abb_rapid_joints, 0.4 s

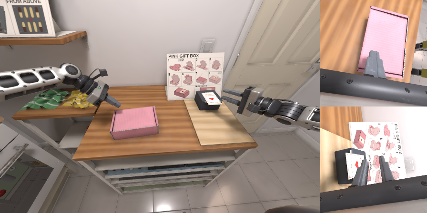R joints 77 96 -104 108 42 18 -51, 476 -390 173, 88 42 -20, 20 4 98, 25. L joints 94 38 -105 74 132 -60 -69, 537 118 134, -1 -62 -79, -100 1 0, 0. Torso joints 449. Base. Head -10 42. Camera 122 -14 469, 73 -13 -67, -17 -98 0
T_ROB_R: MoveAbsJ [77.1,96.3,-103.8,108.4,42.1,18.3,-50.6], vmax, fine, tool0;
T_ROB_R: g_MoveTo 25.1;
T_ROB_L: MoveAbsJ [93.6,38.3,-105.1,74.0,132.5,-60.3,-69.0], vmax, fine, tool0;
T_ROB_L: g_MoveTo 0.0;
Set_torso [449.5];
Set_base [0.0,0.0,0.0];
Set_head [-9.9,42.0];

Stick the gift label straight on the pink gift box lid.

T_ROB_R: MoveAbsJ [76.3,95.8,-104.4,104.6,41.2,24.2,-50.4], vmax, fine, tool0;
